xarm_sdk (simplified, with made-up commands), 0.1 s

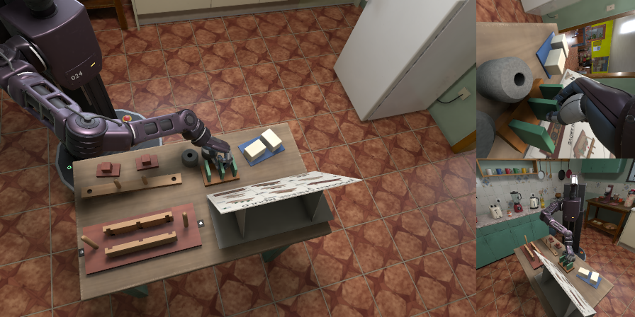R 613 72 59, 47 -35 -81, 60 80 0, 7, tips 12 29 106, 17 48 106, 2 48 106, -8 34 56, -18 33 50. Base. Camera 850 -314 986, -20 42 -88, 79 60 11
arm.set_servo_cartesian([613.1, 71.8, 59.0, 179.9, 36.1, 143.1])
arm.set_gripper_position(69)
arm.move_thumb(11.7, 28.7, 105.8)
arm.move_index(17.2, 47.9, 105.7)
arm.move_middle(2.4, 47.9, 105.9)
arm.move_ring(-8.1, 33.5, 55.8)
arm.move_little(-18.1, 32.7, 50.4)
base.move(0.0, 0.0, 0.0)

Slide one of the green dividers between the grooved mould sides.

arm.set_servo_cartesian([613.4, 71.5, 58.6, 179.9, 36.1, 143.1])
arm.set_gripper_position(0)
arm.move_thumb(11.9, 38.3, 103.7)
arm.move_index(17.2, 43.9, 104.7)
arm.move_middle(2.9, 44.0, 105.6)
arm.move_ring(-8.2, 33.5, 55.9)
arm.move_little(-18.0, 32.7, 50.8)
base.move(0.1, -0.1, 0.0)
